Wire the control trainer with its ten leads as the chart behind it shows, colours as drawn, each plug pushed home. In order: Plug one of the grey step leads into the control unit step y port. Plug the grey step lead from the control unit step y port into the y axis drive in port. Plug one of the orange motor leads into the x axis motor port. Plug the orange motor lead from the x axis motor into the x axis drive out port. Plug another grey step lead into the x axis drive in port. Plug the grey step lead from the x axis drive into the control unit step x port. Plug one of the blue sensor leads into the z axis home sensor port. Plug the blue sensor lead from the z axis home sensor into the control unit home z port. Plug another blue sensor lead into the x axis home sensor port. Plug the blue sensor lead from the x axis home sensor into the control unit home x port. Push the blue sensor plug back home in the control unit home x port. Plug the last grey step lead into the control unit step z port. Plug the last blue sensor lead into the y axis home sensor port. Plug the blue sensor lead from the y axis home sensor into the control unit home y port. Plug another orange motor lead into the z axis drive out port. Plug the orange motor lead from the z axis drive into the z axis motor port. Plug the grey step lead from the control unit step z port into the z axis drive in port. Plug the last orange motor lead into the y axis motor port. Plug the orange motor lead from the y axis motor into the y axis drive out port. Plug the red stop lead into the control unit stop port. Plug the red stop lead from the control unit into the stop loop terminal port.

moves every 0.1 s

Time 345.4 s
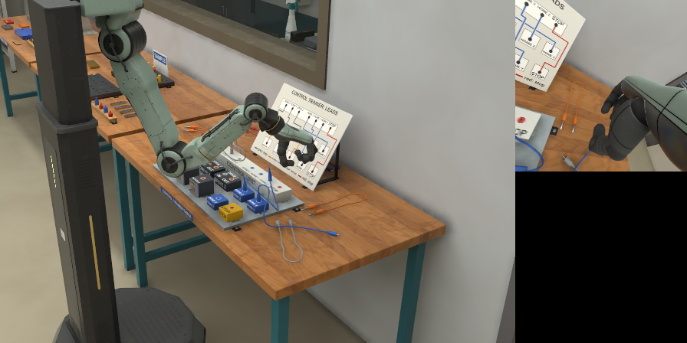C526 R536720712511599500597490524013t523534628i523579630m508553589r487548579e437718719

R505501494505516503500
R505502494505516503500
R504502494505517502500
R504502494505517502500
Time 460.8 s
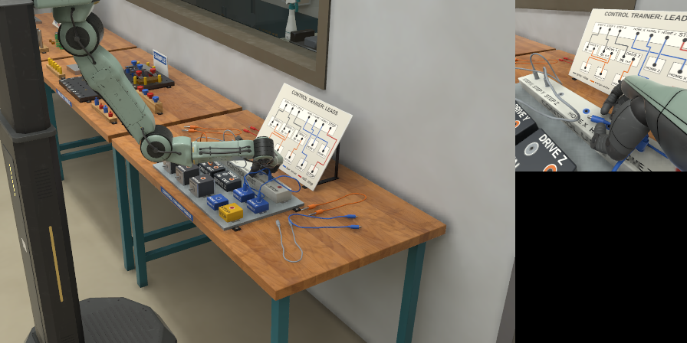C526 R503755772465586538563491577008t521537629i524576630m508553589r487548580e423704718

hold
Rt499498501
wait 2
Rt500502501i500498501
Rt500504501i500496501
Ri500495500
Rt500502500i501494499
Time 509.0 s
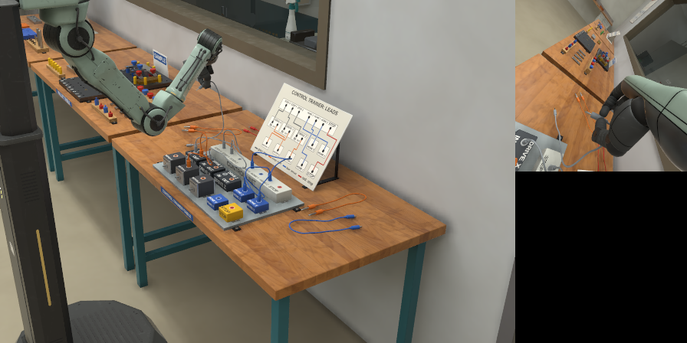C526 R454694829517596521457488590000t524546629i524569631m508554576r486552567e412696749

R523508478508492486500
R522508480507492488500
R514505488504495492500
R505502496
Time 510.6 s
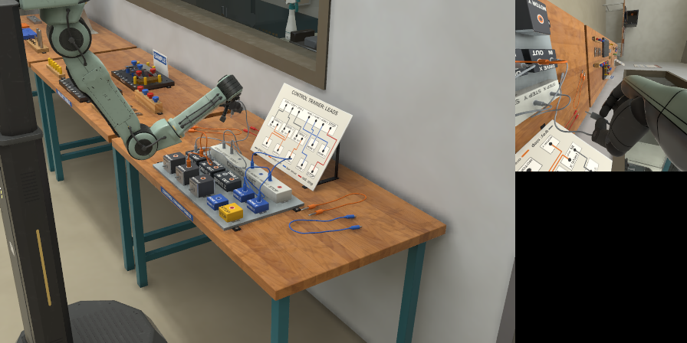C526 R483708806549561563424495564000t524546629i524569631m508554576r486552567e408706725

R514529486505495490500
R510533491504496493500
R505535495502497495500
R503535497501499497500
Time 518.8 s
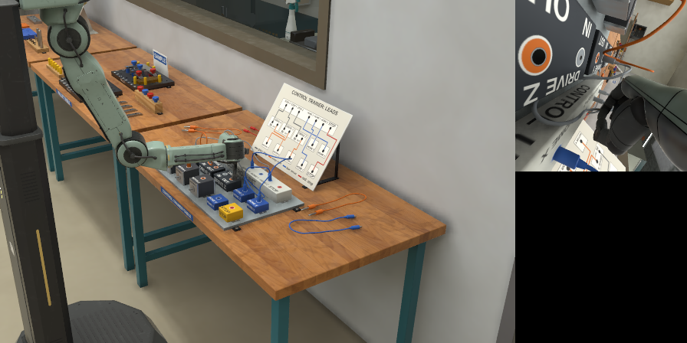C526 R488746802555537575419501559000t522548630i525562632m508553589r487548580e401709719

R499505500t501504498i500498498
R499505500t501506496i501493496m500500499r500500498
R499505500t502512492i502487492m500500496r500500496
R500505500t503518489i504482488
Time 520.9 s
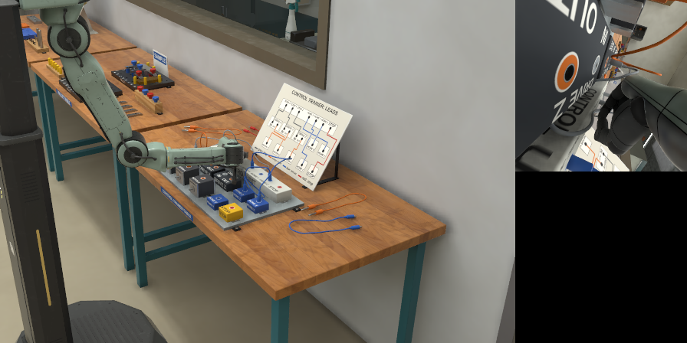C526 R488751802555537575419501559000t521549628i525563630m508552580r487551571e401709719

Ri498514501r500498508
Rt500492500i498512501m500500503r500499506
Rm500500506
Ri500504500
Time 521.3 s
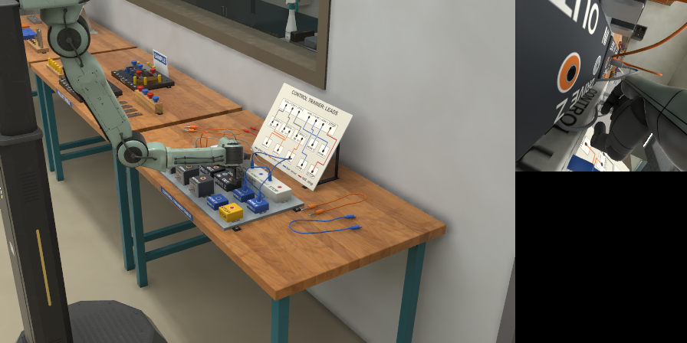C526 R488751802555537575419501559007t522538629i523578630m508552587r487549580e401709719

Ri500501500
R500498501
R500496501i500499500
R500494501i500498501
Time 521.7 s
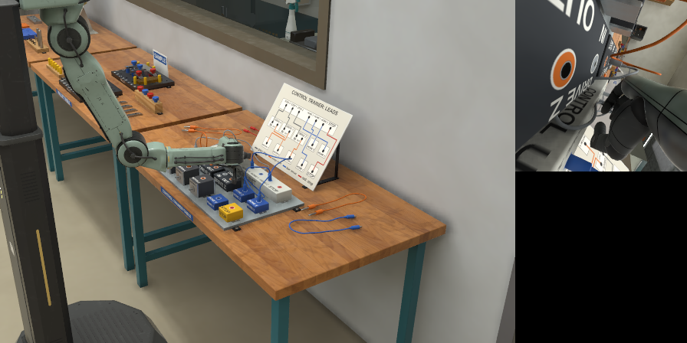C526 R488750802555537575419501559008t522538628i523579630m508552590r487549580e401709719

R501491502i500498501
R501490502i500498500
R501492502
R500496501
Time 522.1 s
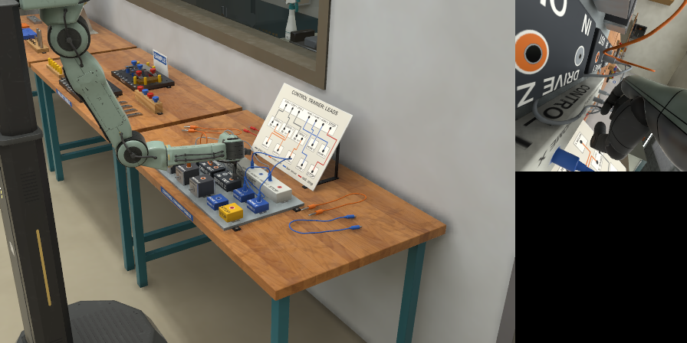C526 R488746803555537575419501559007t522538628i523576631m508552590r487549580e401709719

Ri500499500
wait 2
Ri500498500
Rt500503500i501495500
hold
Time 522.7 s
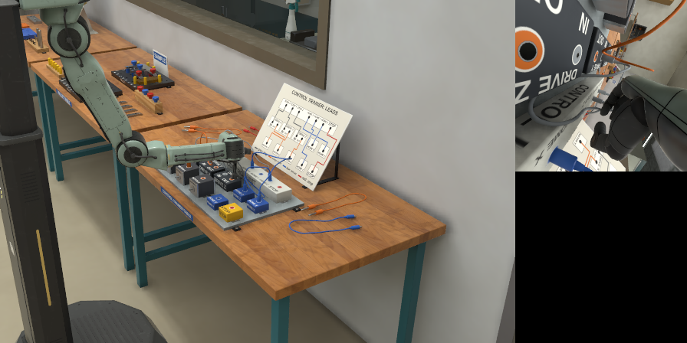C526 R488746803555537575419501559006t522538628i524574631m508552590r487549580e401709719

Rt500504500i501495500
Rt500503500i500495500
Ri500495500
Rt500503500i500495500
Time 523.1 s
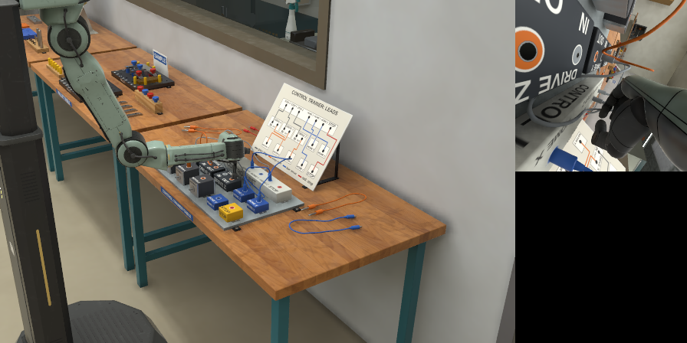C526 R488746803555537575419501559000t522542629i525567631m508552590r487549580e401709719

Rt500504500i501495500
Rt500504500i501495499
Rt500504500i501495499
Rt500504500
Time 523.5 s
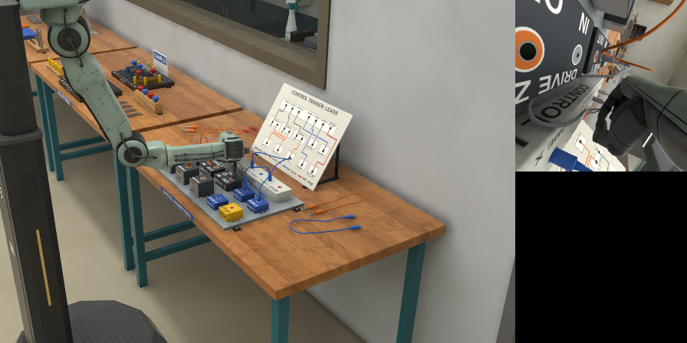C526 R488746803555537575419501559000t522546629i526562631m508552590r487549580e401709719

R500501500t500505500
R500502499t500505499
R500504499t500506499
R499505499t500506499
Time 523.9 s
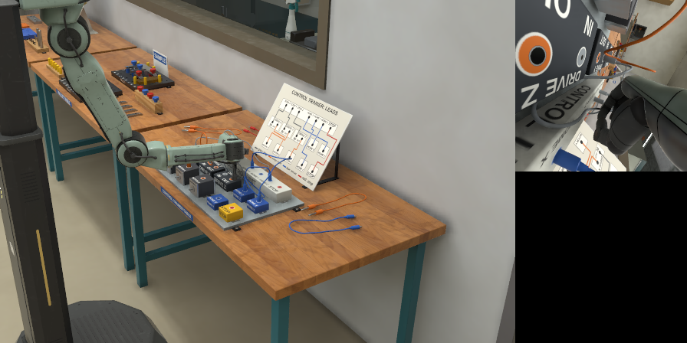C526 R488747802555537575419501559000t522548630i525563632m508552590r487549580e401709719

R499506499t500506499
R499506500t501506496i501494496m500500498r500500499
R499506500t502512492i502488492m500500496r500500496
R499505500t504517488i504482487
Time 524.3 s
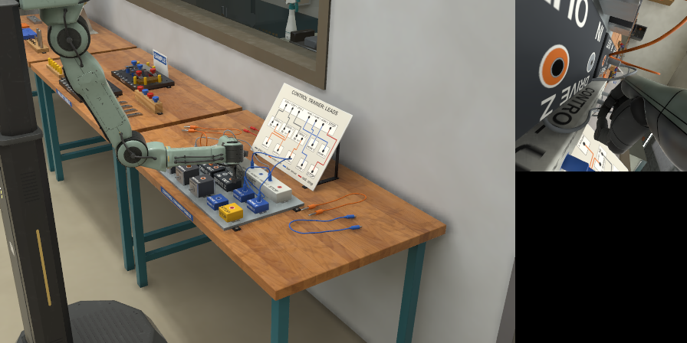C526 R488750802555537575419501559000t521550629i526562631m508552587r487549577e401709719

R499504499t504518488i504482487m500500496r500500496
R500503499i503482488m500500496r500500497
R500502500m500500496r500500497
Rm500500496r500501497
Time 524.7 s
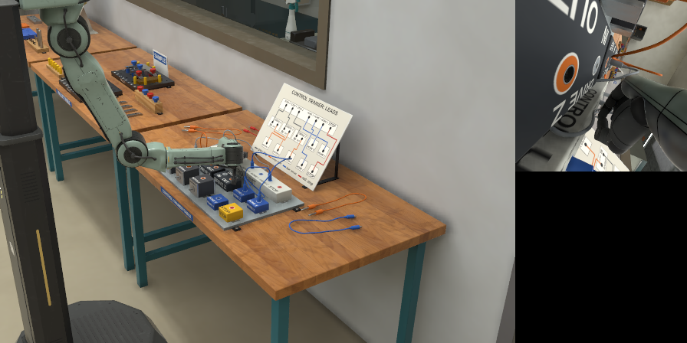C526 R488751802555537575419501559000t521550629i525562631m508553582r487549573e401709719

Ri504483488m500500496r500501497
Rm500500496r500501497
Rm500500497r500501497
Rm500501497r500501497
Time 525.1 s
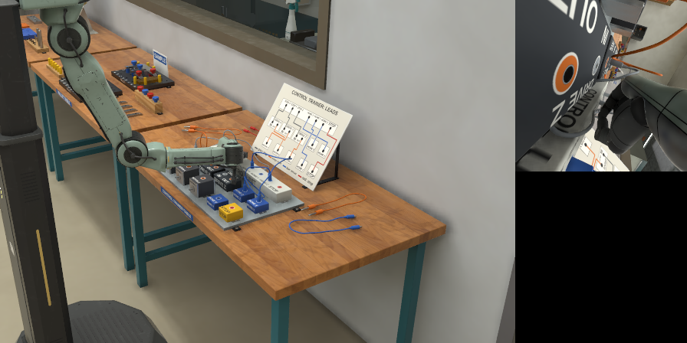C526 R488751802555537575419501559000t521550629i525562631m508553577r487551569e401709719

Rr500501498
Rr500501499
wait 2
Rt504517489i503484489
Rt503508493i502492493m500500502r500499503
Rt502495498i500505498m500500507r500499506
R500501500t501488500i498513500m500497510r500497511
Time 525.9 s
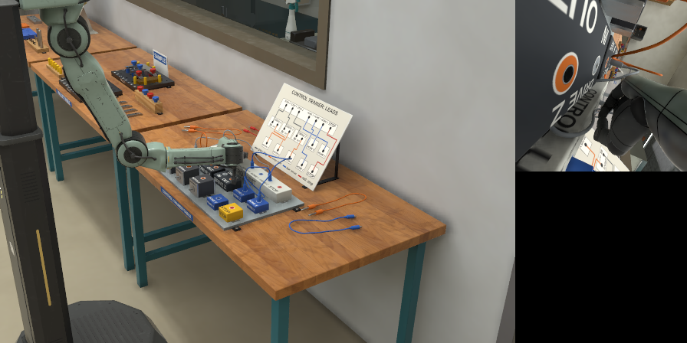C526 R488751802555537575419501559000t522548627i525565629m508553581r487550572e401709719

Ri498514501m499498510
Ri498511502m499500507
Ri498507501
Ri499504501
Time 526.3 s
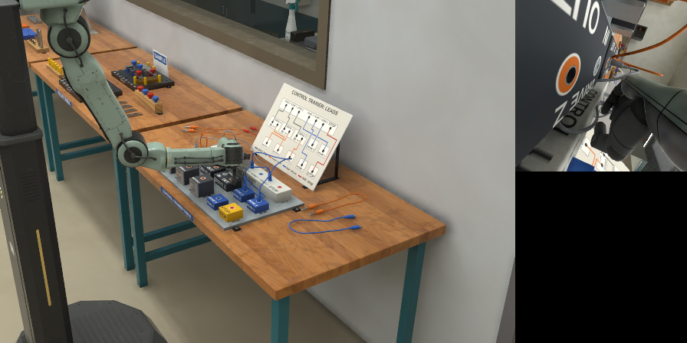C526 R488751802555537575419501559008t522538629i523579631m508552590r487548579e401709719

R500499500i499502501
R500498501i499500500
R501497501i500498500
R502493501
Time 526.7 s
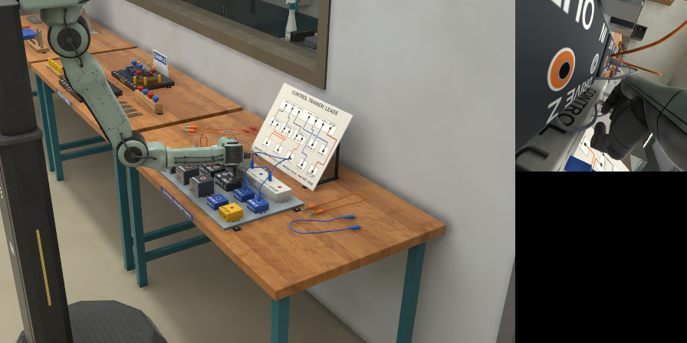C526 R488750802555537575419501559008t522538629i523578631m508552590r487548579e401709719

R502489502i500497500
R502489502
R502492502i500498500
R501496501
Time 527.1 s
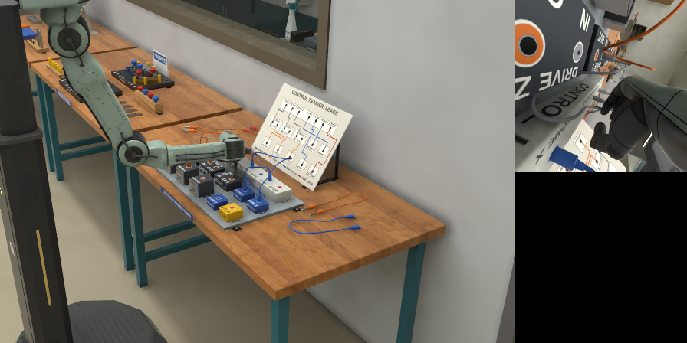C526 R489746803555537575419501559007t522538629i523576631m508552590r487548579e402709720

hold
R500500500
hold
Ri500497500
Rt500503500i501494500
hold
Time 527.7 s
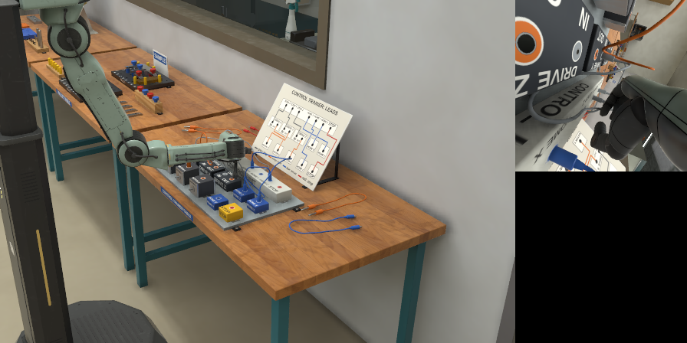C526 R489746803555537575419501559003t522539629i524572631m508552590r487548579e402709720

Rt500504500i501494500
Ri500494500
Rt500503500i500494500
Rt500503500i501494499
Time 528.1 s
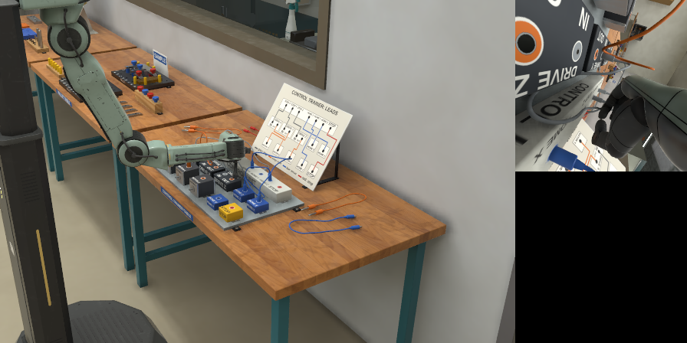C526 R489746803555537575419501559000t522543629i525565632m508552590r487548579e402709720

Rt500504500i501494499
Rt500504500i501495499
R499501500t500505500i500496499
R499502499t500505499
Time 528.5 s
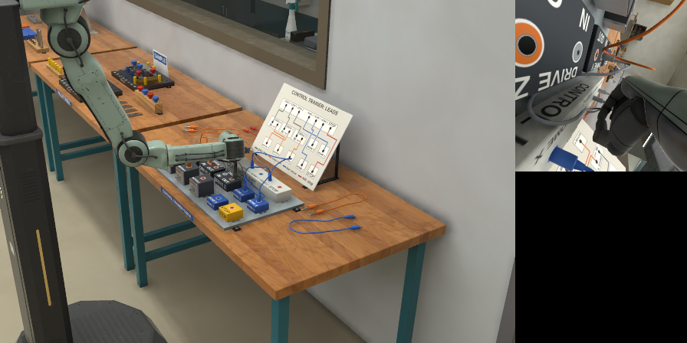C526 R489746803555537575419501559000t522546630i525561631m508552590r487548579e402709720

R499504499t500506499
R499505499t501506499
R499506499t501506499
R499506499t501507499i501497498
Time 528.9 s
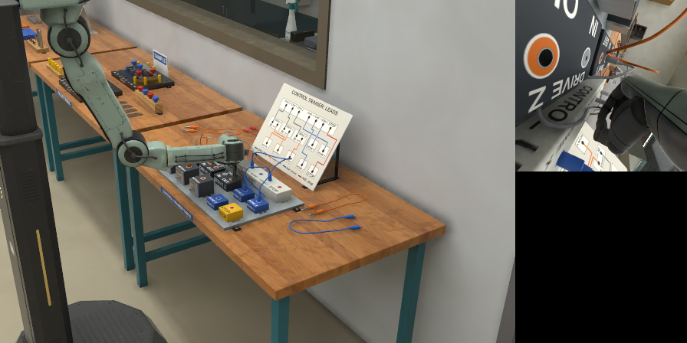C526 R488748803555537575419501559000t522548631i525563632m508552590r487548579e402709719

R499506499t501505496i501495496m500500499
R499505499t502510493i502489493m500500497r500501497
R499504499t503516489i503483488m500500496r500500496
R500503500t504518488i503482487m500500496
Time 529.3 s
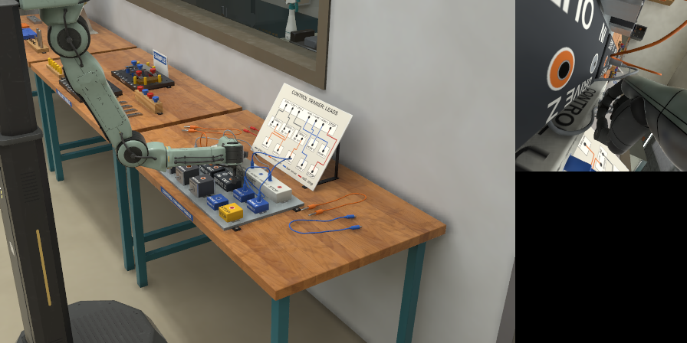C526 R488750802555537575419501559000t521550629i527561630m508552586r487549576e401709719

R500502500i501483488m500500496r500500497
Rt504518489m501500496r500500497
Rm501500496r500500497
Rm500500496r500501497
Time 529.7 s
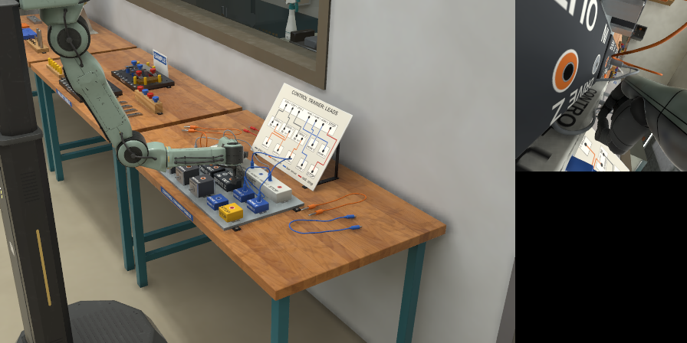C526 R488751802555537575419501559000t520550629i525561630m509553581r487549572e401709719

Rm500500496r500501497
Rm500500496r500501497
Rm500501497r500501497
Rr500501498
Rm500501499r500502498
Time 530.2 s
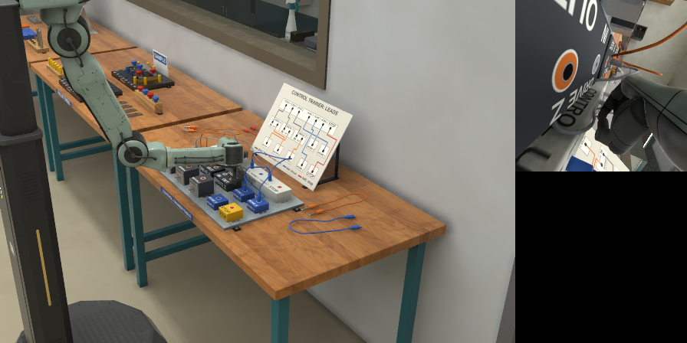C526 R488750802555537575419501559000t520550629i525561630m508554576r487551568e401709719

hold
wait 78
Rt505514491i503487490m500500501r500499501
Rt503502496i500500496m500499506r500498506
Rt502488500i498514500m500499507r500499508
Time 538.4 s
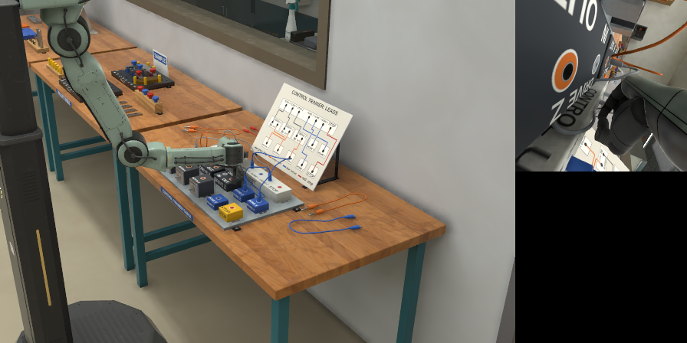C526 R488750802555537575419501559000t521549627i525563629m508553580r487550571e401709719

Rt502484502i498516501m500499510r500500508
Ri498515502r500499506
Rt500493501i499509501m499500506r500498505
Rt500498499
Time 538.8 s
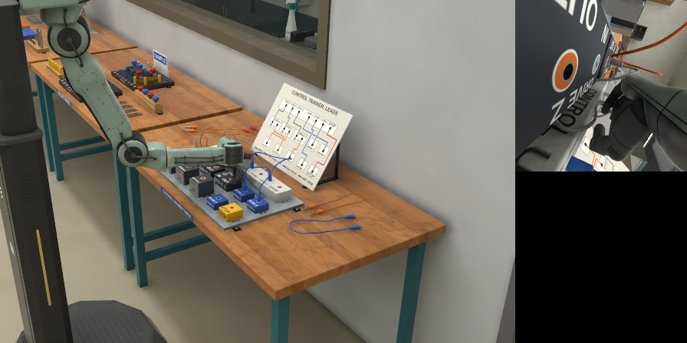C526 R488751802555537575419501559013t522534629i523580631m508552589r487549579e401709719

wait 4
Ri499500500
R500499500
R500497500i500499500
R499494498
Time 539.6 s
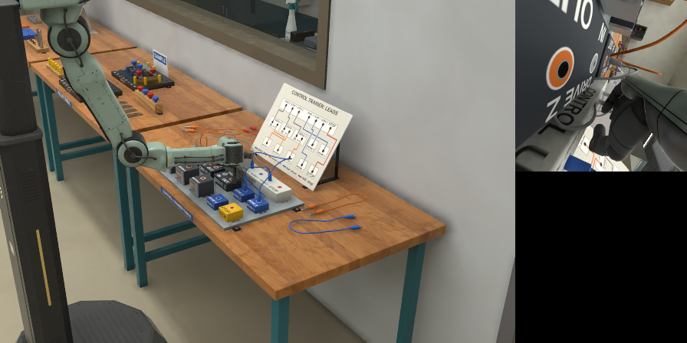C526 R488750802555537575419501559014t522533628i523580631m507552590r487548580e401709719

R498491497i500499500
R496485496i500499500
R495478495
R494473492
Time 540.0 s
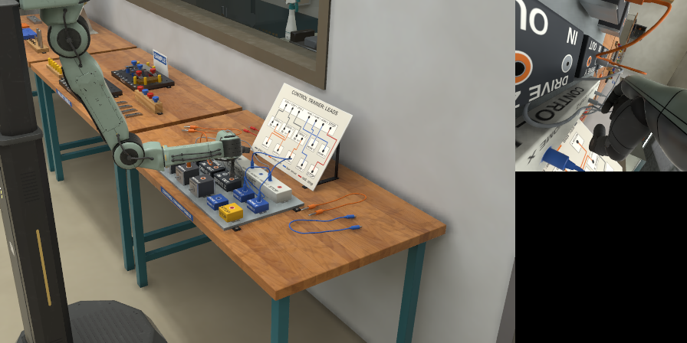C526 R486742800555537575419501559013t522533628i523580631m507552590r487548580e399710718

R492470489
R491466487
R490464487
R490464490500500500500
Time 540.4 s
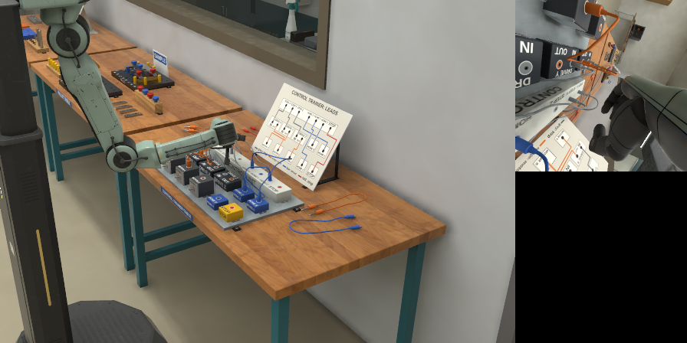C526 R482727794555538574419501559013t522533628i523580631m507552590r487548580e394712716

R491466494500501501500
R492472500499503504500
R493479507499505506500
R493486513499508508500
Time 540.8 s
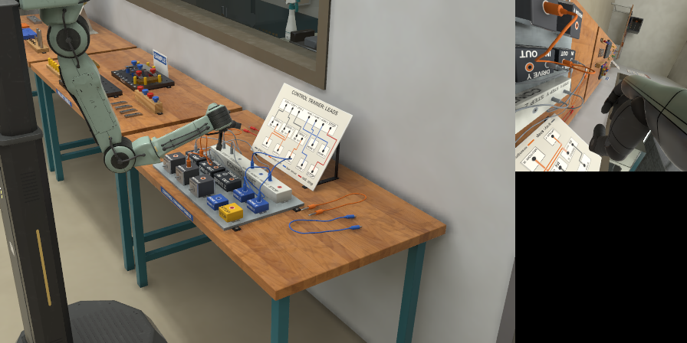C526 R479716794557542571422498563013t522533628i523580631m507552590r487548580e392713716

R492494517498510510500
R491498519497511512500
R490500519497511513500
R490501519497512513500
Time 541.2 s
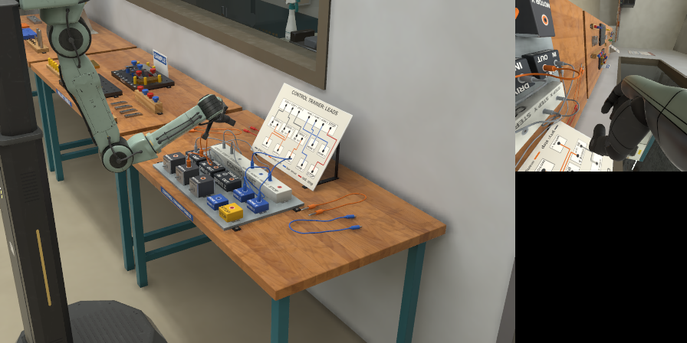C526 R474716803559557557437488577013t522533628i523580631m507552590r487548580e389713718

R490501519497512512500
R490501519497511512500
R489501520497512513500
R490501520497512513500
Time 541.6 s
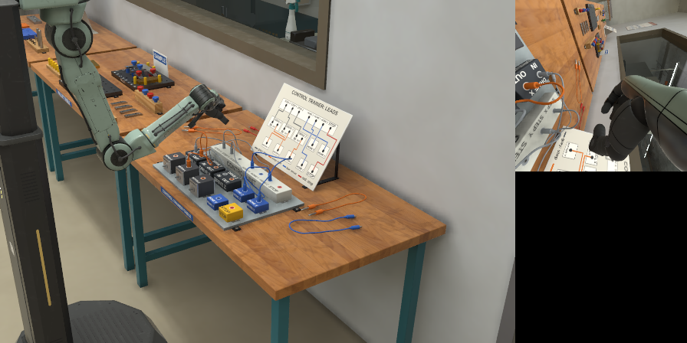C526 R470717811555571543455482588013t522533628i523580631m507552590r487548580e387713721

R490501520497512513500
R490501520497512512500
R489501520497511512500
R490501519498511513500
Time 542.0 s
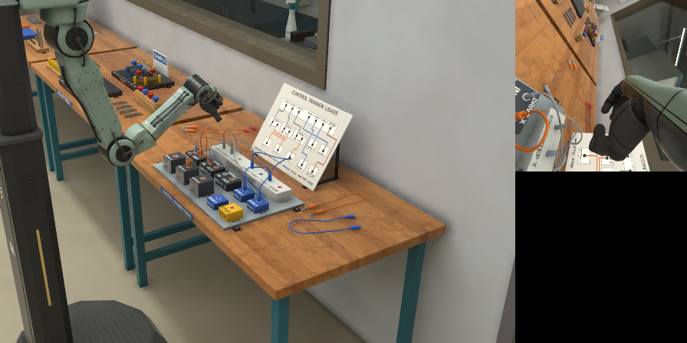C526 R465718819547583530476480595013t522533628i523580631m507552590r487548580e388712726

R490502519497512513500
R490502519497512513500
R490502519497512513500
R490502519497512513500
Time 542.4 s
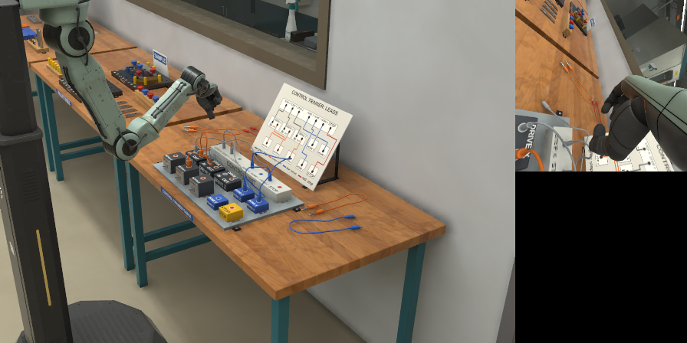C526 R460719827534593518498482598013t522533628i523580631m507552590r487548580e391710733

R490503519497512512500
R491503519497511512500
R491504518497511513500
R492504517497512513500
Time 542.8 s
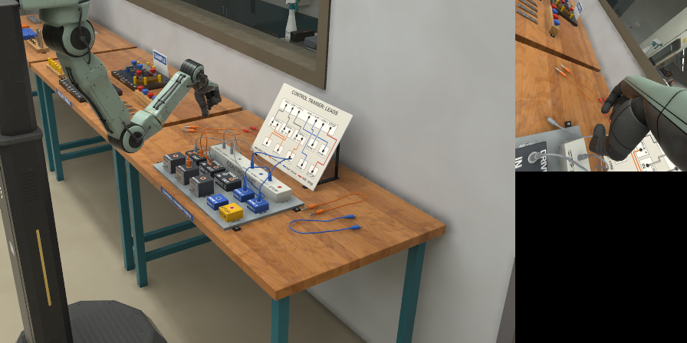C526 R455722834517598508519489598013t522533628i523580631m507552590r487548580e394707741

R492505516497512513500
R492508514497510511500
R493512512498509509500
R496518509498507507500
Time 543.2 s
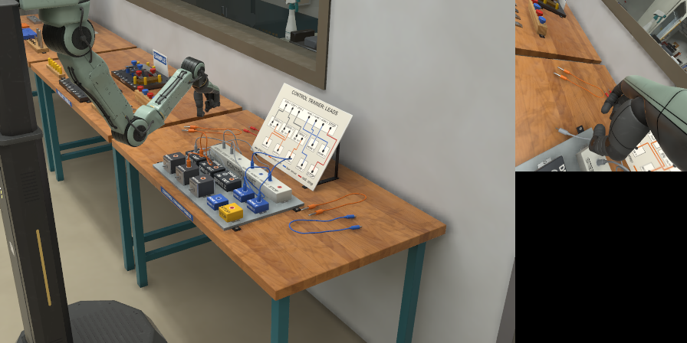C526 R451726840501600502535498594013t522533628i523580631m507552590r487548580e396704747

R497524506499504505500
R498530503500502503500
R499534500500501501500
R500534500
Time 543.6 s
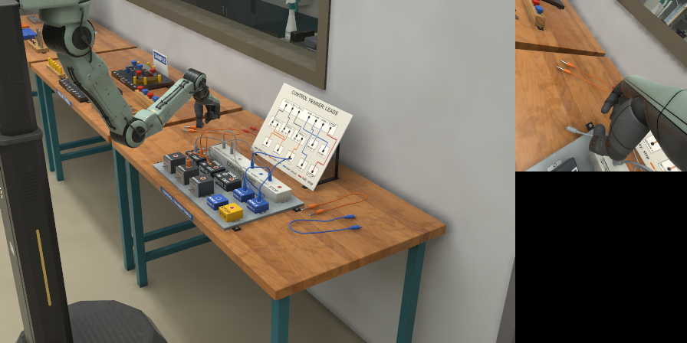C526 R450740841497600500538501593013t522533628i523580631m507552590r487548580e394705746

R500534500
R500531500
R500526499
R500518499
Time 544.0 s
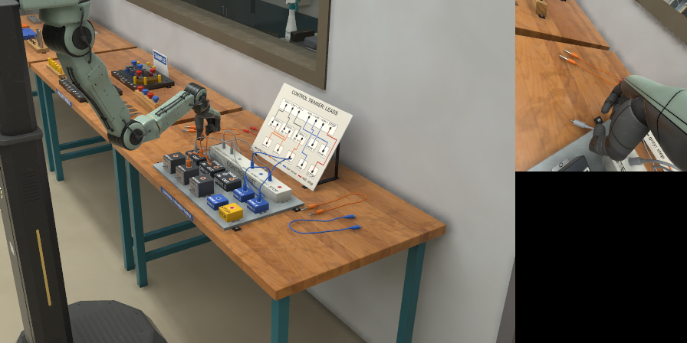C526 R450753841497600500538501593013t522533628i523580631m507552590r487548580e393706744

R500511500
R500506500
hold
hold
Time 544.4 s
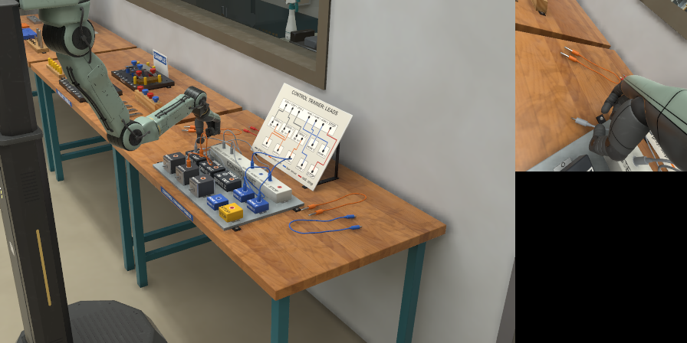C526 R450755841498600501538500593013t522533628i523580631m507552590r487548580e392706743

R500501500
R498504500501501501500t500503500i500496500
R497507501502503503500t500502500i500498499r500500499
R495512501503505505500t501506498i501493497m500500497r500500497
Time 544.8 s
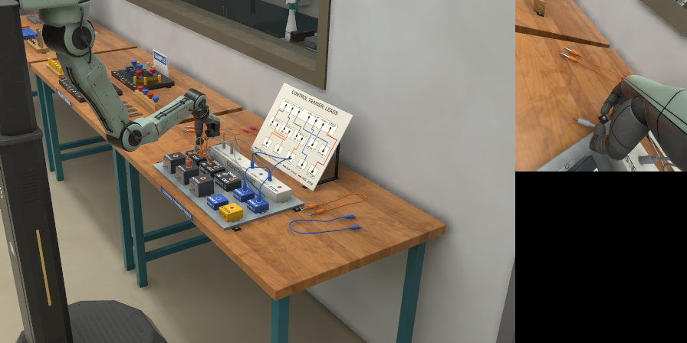C526 R449757842495600503541500591010t522535628i523577630m507552589r487548579e392707743

R494515502503506507500t500501500i500498500m501500500r500500501
R494515502503505506500i500498500r500500501
R496513501502504504500t501504499i501495499m500500498r500500498
R497512500t500500501i500501501m500500501r500500501
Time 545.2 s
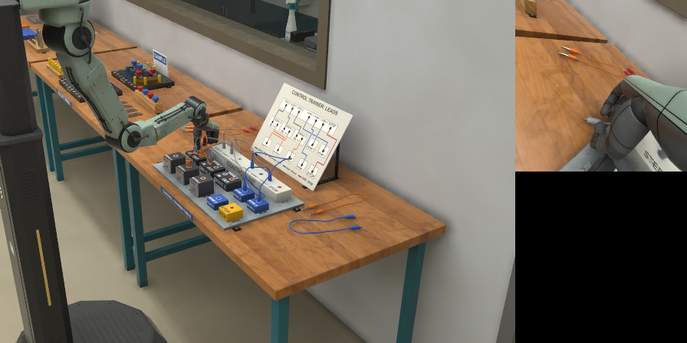C526 R447764842487599507547500588004t523539628i524572629m508552587r487548578e391707742

R499509500501501501500t500499501r500500501
R500506500i499503501m500500502
R500504500
hold
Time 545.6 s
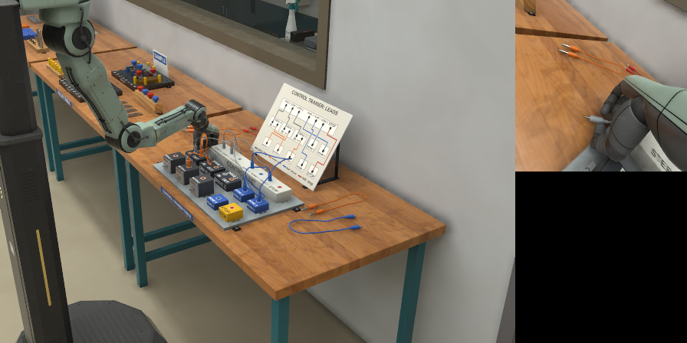C526 R447766842486599507547500588008t522537629i524575630m508552590r487548580e391707742

hold
R500500500
hold
hold
hold
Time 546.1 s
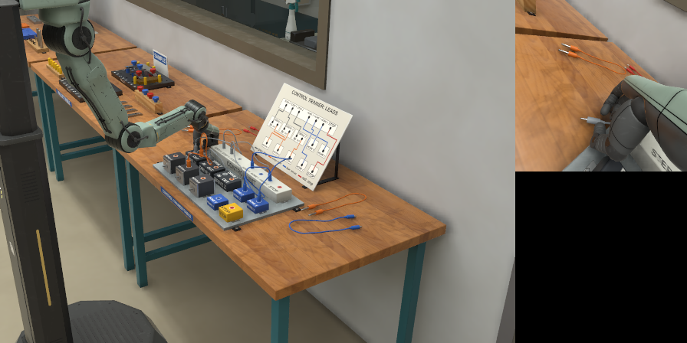C526 R447766842486599507547500588008t522537629i524575630m508552590r487548580e391707742

R499500500501499502500
R498500500502498504500
R498501499503497506500
R497502499504496508500
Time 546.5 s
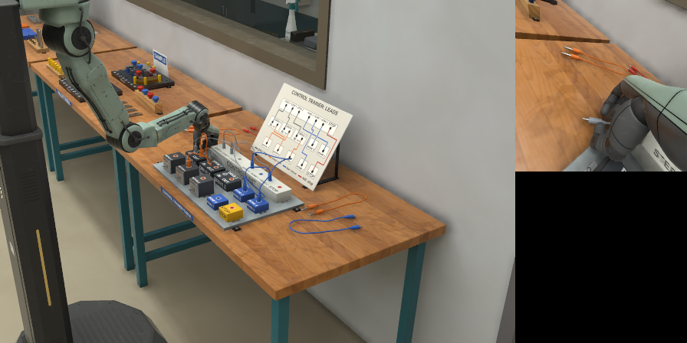C526 R446766842481598509545500589008t522537629i524575630m508552590r487548580e392707742

R497503499504497507500
R498504499502498504500
R499504499501499502500
R500504498
